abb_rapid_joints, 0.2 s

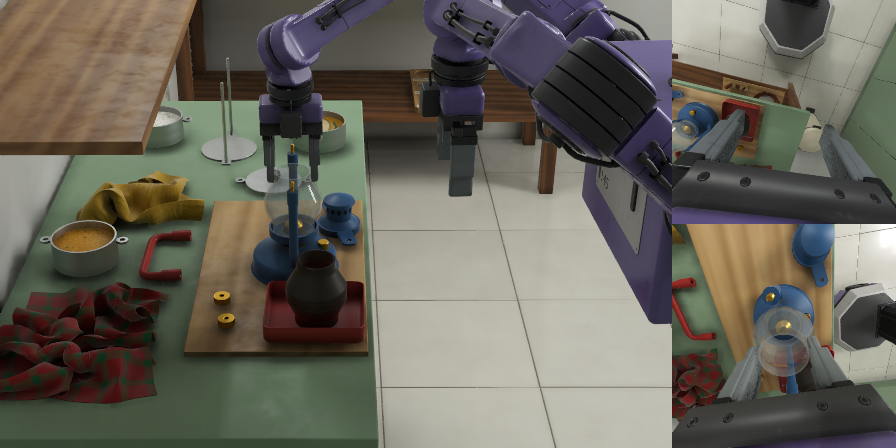R joints 134 42 32 91 -34 -80 -40, 546 -313 185, 0 0 -100, -100 2 0, 57. L joints 135 18 78 108 102 99 -128, 343 -18 332, 0 0 -100, 0 100 0, 94. Torso joints 732. Base. Camera 569 1257 972, -5 -87 -49, -100 6 0
T_ROB_R: MoveAbsJ [133.6,41.9,31.8,90.8,-33.8,-80.1,-40.4], vmax, fine, tool0;
T_ROB_R: g_MoveTo 57.0;
T_ROB_L: MoveAbsJ [135.2,18.4,78.3,107.8,101.8,98.9,-128.3], vmax, fine, tool0;
T_ROB_L: g_MoveTo 94.0;
Set_torso [732.3];
Set_base [0.0,0.0,0.0];

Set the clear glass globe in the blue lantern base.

T_ROB_R: MoveAbsJ [133.5,41.9,31.8,90.8,-33.8,-80.1,-40.3], vmax, fine, tool0;
T_ROB_R: g_MoveTo 70.8;
Set_base [-0.2,0.0,0.0];
